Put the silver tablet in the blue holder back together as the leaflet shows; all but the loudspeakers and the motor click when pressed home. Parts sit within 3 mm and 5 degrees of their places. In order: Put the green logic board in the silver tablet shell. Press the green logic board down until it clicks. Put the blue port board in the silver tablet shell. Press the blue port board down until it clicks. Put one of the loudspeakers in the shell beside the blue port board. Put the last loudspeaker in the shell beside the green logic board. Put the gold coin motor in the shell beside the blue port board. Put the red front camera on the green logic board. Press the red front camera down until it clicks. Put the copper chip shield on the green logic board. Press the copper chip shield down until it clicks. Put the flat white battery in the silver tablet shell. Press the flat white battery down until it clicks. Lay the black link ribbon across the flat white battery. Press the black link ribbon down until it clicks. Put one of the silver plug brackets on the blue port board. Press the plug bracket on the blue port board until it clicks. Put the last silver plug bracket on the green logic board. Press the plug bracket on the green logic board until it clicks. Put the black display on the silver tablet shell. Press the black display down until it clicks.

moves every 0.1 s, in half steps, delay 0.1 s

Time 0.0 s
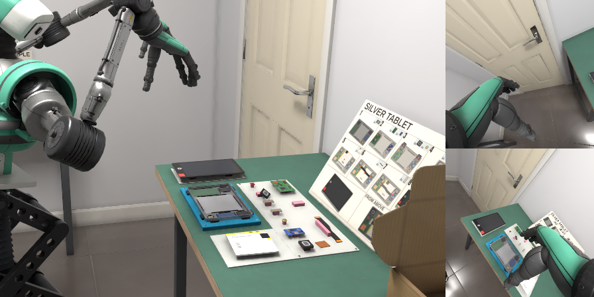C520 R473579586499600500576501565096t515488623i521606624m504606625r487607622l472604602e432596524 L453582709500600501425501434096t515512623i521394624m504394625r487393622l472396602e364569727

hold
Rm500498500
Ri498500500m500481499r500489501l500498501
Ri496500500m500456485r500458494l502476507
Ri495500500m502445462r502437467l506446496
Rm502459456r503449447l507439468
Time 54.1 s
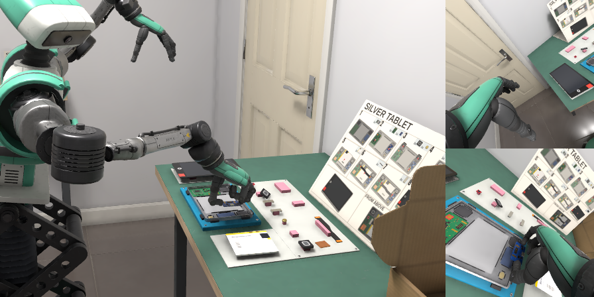C520 R512652571498600501597501526024t517520607i517573608m506544565r490541558l479541552e441591494 L452582685500600500405500470096t515512623i521394624m504394625r487393622l472396602e383579734

R499514502
hold
hold
hold
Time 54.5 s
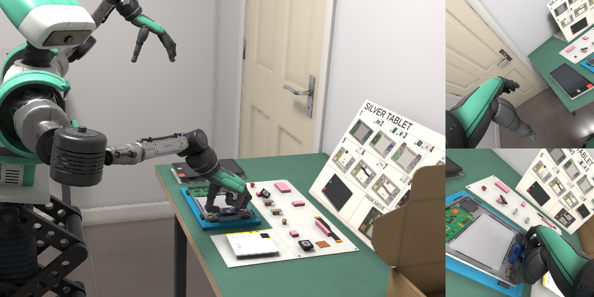C520 R511656572497600502596502526024t517520607i517573608m506544565r490541558l479541552e441592494 L453582686500600500405500470096t515512623i521394624m504394625r487393622l472396602e383579734

R500498500
hold
hold
R500498500
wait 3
R500506500
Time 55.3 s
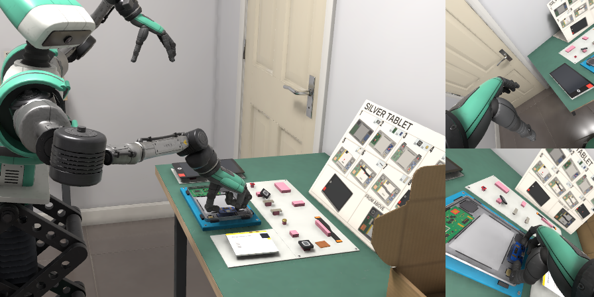C520 R511656572497600502596502526024t517520607i517573608m506544565r490541558l479541552e441592494 L453582686500600500405500470096t515512623i521394624m504394625r487393622l472396602e383579734

R498512499503498499500
R498516499
R500512500
R500508500
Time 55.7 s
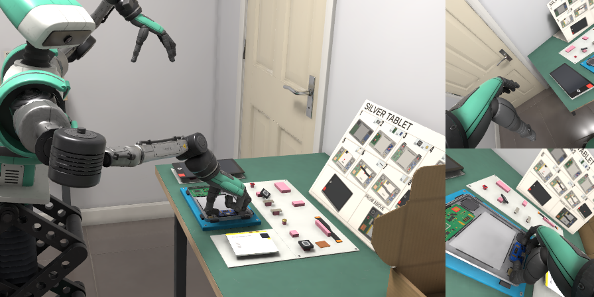C520 R511658572498600503596501527024t517520607i517573608m506544565r490541558l479541552e441593494 L453582685500600500405500470096t515512623i521394624m504394625r487393622l472396602e383579734

hold
hold
Rt499503500i500496499
Rt500501500i500499500
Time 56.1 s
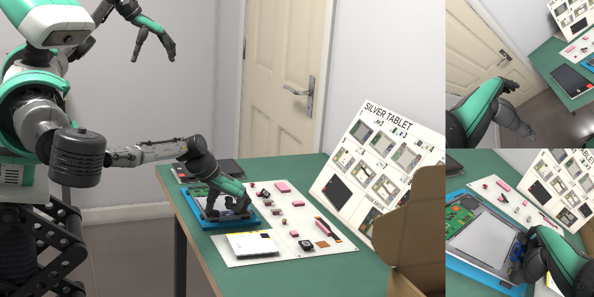C520 R511659572498600503596501527024t517520607i517573608m506544565r490541558l479541552e441593494 L453582686500600500405500470096t515512623i521394624m504394625r487393622l472396602e383579734

Rt500499500i500501500
Ri500502500
Rt499498500i500503500
Rt500497500i500503500
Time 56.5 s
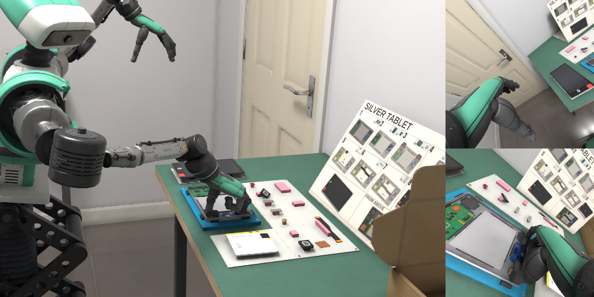C520 R511659572498600503596501527025t517519607i517574607m506544565r490541558l479541552e441593494 L453582686500600500405500470096t515512623i521394624m504394625r487393622l472396602e383579734

Rt499498500
Rt500498500i499502501m500500501r500500501l500499501
Rm500500502r500500502
hold
Ri500502501r500500501
Ri500502500
